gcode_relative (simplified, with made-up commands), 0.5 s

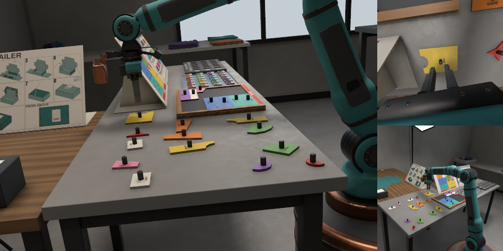R 799 114 74, 0 0 -100, -34 94 -1, 22. Camera 378 1248 331, 21 -93 -30, -98 -19 -9

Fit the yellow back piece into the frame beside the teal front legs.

G91 G1 X0.4 Y1.4 Z-34.5
